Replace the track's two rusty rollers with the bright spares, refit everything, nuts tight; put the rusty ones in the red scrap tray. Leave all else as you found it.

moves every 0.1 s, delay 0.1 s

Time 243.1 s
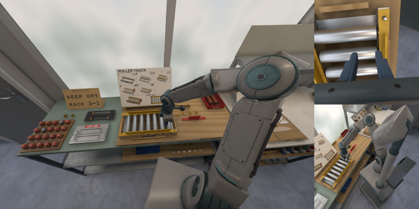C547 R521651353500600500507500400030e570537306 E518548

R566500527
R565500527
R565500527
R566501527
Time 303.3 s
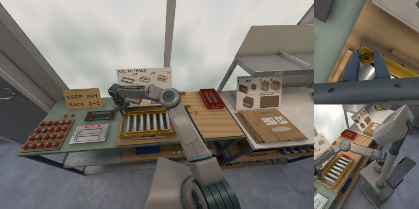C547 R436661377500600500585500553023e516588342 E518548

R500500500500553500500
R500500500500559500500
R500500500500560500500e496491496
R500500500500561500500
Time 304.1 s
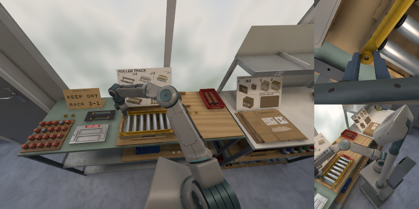C547 R436661377500600500550500413023e513581338 E518548

R501500500500561499500
R501500500500561500500
R501500500500560500500
R501500500500560499500e493493494
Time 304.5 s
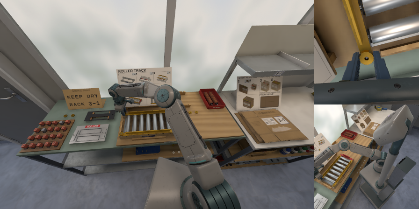C547 R436661377500600500469500405023e511578336 E518548

R501500500500560499500
R501500500500560500500
R501500500500560500500
R501500500500561499500
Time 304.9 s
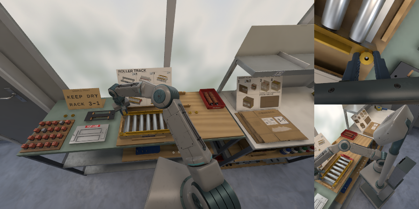C547 R436661377500600500414500449023e509575334 E518548

R501500500500561499500e492494493
R501500500500560499500
R501500500500560500500
R501500500500560500500
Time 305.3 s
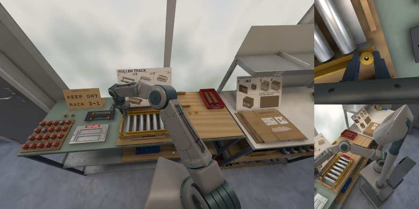C547 R436662377500600500408500540023e504572330 E518548

R501500500500560499500
R501500500500561499500
R501500500500559499500e491496492
R501499500500550499500
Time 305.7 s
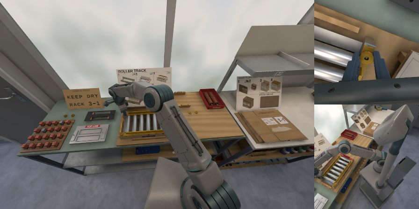C547 R436662377500600500468500595023e500569326 E518548

R501499500500538500500
R501499501500521500500
R501499501500508500500
hold
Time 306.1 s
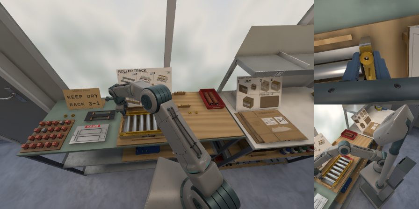C547 R436662377500600500503500600023e499569325 E518548

hold
R501499500500498500510
R501499500500495500508
R501499500500485500500
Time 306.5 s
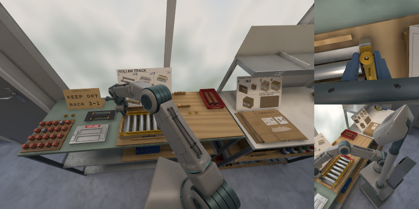C547 R437662377500600500501500600031e499569325 E518548

R500500500500472500500
R500501500500457500500
R500500500500447500500
R499499500500441500500e511507510
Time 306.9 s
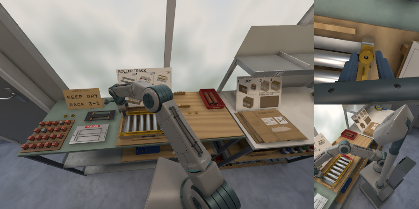C547 R437662377500600500450500587031e501570327 E518548

R499499500500440500500
R500500500500440500500
R500500499500440500500
R500500499500440500500
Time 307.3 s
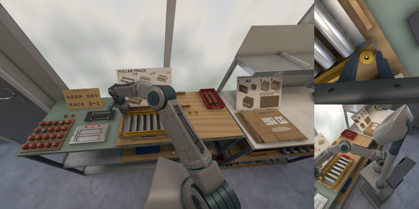C547 R436661377500600500402500521031e505572330 E518548

R501500499499440500500e511510510
R501500500499440500500
R500500501500439500500
R500500500500439500500
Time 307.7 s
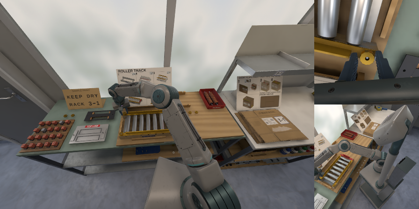C547 R437661377500600500419500442031e508575334 E518548

R500500499500440500500
R501500500499440500500e509510508
R500500500500440500500
R500500500500440500500
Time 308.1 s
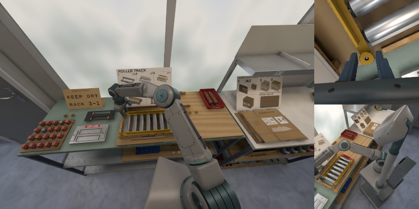C547 R437661377500600500489500401031e511579337 E518548

R500500499500440500500
R500500499499440500500e507511506
R500500500500440500500
R500500501500440501500
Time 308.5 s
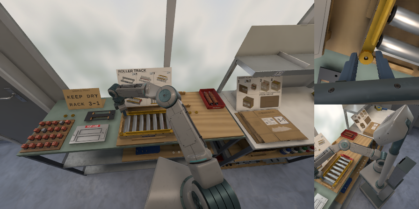C547 R437661377500600500566500425031e514583339 E518548

R500499500500439501500
R500500500500439500500e505511505
R500500500500440500500
R500500500500440500500
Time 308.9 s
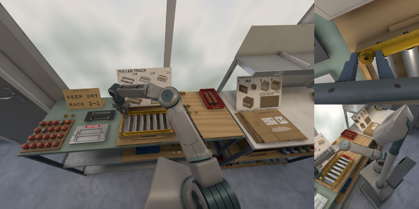C547 R436661377500600500599500489031e515585341 E518548

R500499499500441500500
R500500499500450500500e504508503
R500500500500463500488
R501500500500480500500
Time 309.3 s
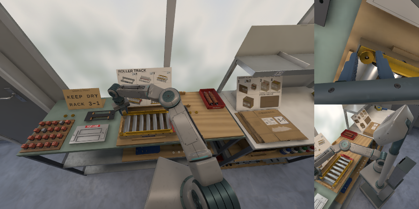C547 R437661377500600500578500563024e516589342 E518548

R500499500500496500500
R500500500500514500500
R500500500500528500500
R500500500500542500500e499495498
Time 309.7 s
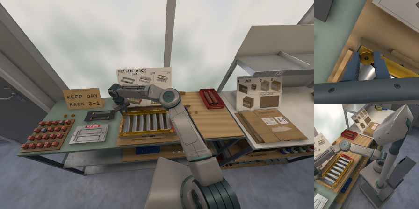C547 R436661377500600500585500553023e516589342 E518548

R500500500500553500500
R500500500500559500500
R500500500500560500500e497492496
R500500500500560500500
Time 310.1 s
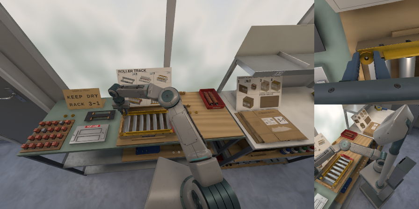C547 R436661377500600500599500489023e515586341 E518548

R501500500500560499500
R501500500500561499500e497491495
R501500500500561499500
R501500500500560499500
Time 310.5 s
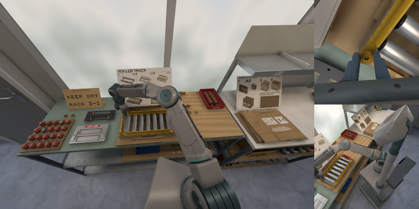C547 R437661377500600500559500419023e514583339 E518548

R500500500500560499500
R501500500500560499500e494493495
R501500500500561500500
R501500500500561500500
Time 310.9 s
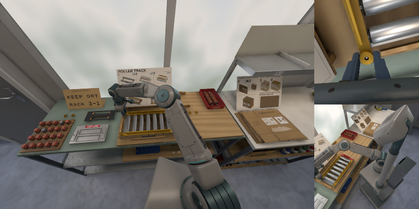C547 R436661377500600500480500402023e511579337 E518548

R501500500500560500500
R501500500500560499500
R501500500500560499500e493493493
R501500500500561499500
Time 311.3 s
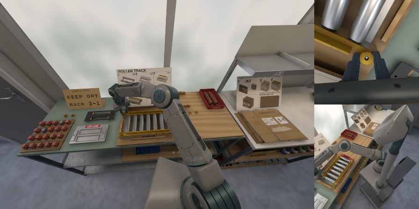C547 R436661377500600500409500459023e508575333 E518548

R501500500500560499500
R501499500500560499500
R501499500500560499500
R501499500501561499500e492494492
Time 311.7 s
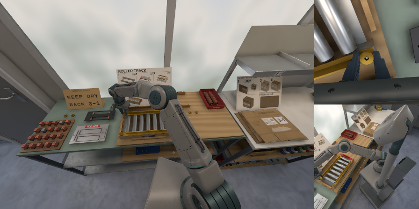C547 R436661377500600499408500540023e504572330 E518548

R501499500501561499500
R501499500500560500500
R501499501500558500500
R501499501500550499500
